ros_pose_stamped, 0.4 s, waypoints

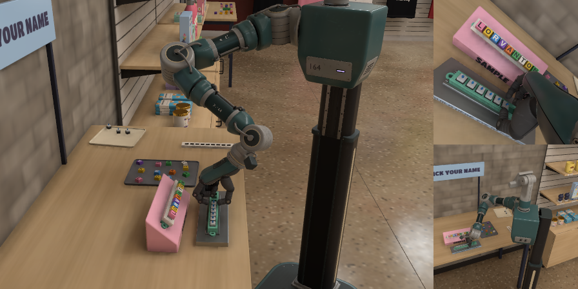R 458 -133 28, 5 0 -100, 55 -84 2, 10, tips 17 29 107, 18 65 108, 6 44 73, -10 41 63, -21 38 58. Base. Camera 1329 456 678, -76 -51 -41, -56 83 2
pose: {position: {x: 0.4577, y: -0.1325, z: 0.0281}, orientation: {x: 0.958, y: 0.285, z: 0.022, w: 0.006}}
gripper: {position: 0.0103}
thumb: {thumb_x: 0.0171, thumb_y: 0.0290, thumb_z: 0.1069}
index: {index_x: 0.0175, index_y: 0.0650, index_z: 0.1082}
middle: {middle_x: 0.0058, middle_y: 0.0437, middle_z: 0.0731}
ring: {ring_x: -0.0099, ring_y: 0.0407, ring_z: 0.0635}
little: {little_x: -0.0211, little_y: 0.0379, little_z: 0.0576}
base: {forward: 0.0000, left: 0.0000, turn_left: 0.000}

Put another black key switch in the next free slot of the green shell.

pose: {position: {x: 0.4565, y: -0.1342, z: 0.0594}, orientation: {x: 0.958, y: 0.285, z: 0.022, w: 0.006}}
gripper: {position: 0.0098}
thumb: {thumb_x: 0.0170, thumb_y: 0.0291, thumb_z: 0.1068}
index: {index_x: 0.0175, index_y: 0.0647, index_z: 0.1081}
middle: {middle_x: 0.0060, middle_y: 0.0434, middle_z: 0.0745}
ring: {ring_x: -0.0100, ring_y: 0.0408, ring_z: 0.0654}
little: {little_x: -0.0210, little_y: 0.0389, little_z: 0.0587}
base: {forward: 0.0000, left: -0.0001, turn_left: 0.000}
